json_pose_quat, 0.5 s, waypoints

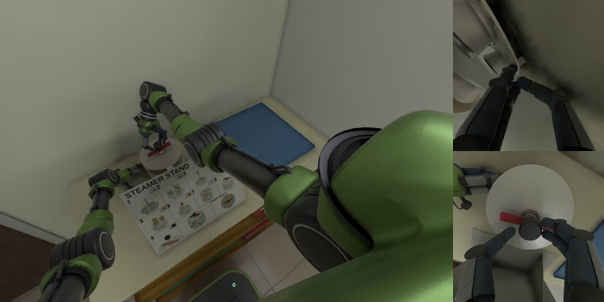R 732 -87 181, 0 0 -100, 47 -88 0, 42, tips 0 -30 146, 12 29 147, -12 29 147. L 782 22 22, 41 -77 -48, 32 62 -72, 0, tips 0 -9 135, 12 -28 158, -12 -12 156. Base. Head -33 51. Camera 98 -41 838, 52 -34 -78, -54 -84 0
{"right": {"position": [0.732, -0.087, 0.181], "rotation": [0.002, -0.970, -0.241, -0.001], "gripper": 0.042, "thumb": [0.000, -0.030, 0.146], "index": [0.012, 0.029, 0.147], "middle": [-0.012, 0.029, 0.147]}, "left": {"position": [0.782, 0.022, 0.022], "rotation": [0.263, 0.050, 0.860, -0.434], "gripper": 0.000, "thumb": [0.000, -0.009, 0.135], "index": [0.012, -0.028, 0.158], "middle": [-0.012, -0.012, 0.156]}, "base": [0.000, 0.000, 0.000], "head": [-0.576, 0.898]}

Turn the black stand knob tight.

{"right": {"position": [0.735, -0.088, 0.180], "rotation": [0.001, -1.000, -0.016, 0.000], "gripper": 0.016, "thumb": [0.000, -0.021, 0.146], "index": [0.012, 0.021, 0.147], "middle": [-0.012, 0.023, 0.147]}, "left": {"position": [0.780, 0.021, 0.015], "rotation": [0.261, 0.052, 0.864, -0.428], "thumb": [0.000, -0.011, 0.134], "index": [0.012, -0.010, 0.155], "middle": [-0.012, -0.010, 0.155]}, "head": [-0.579, 0.898]}
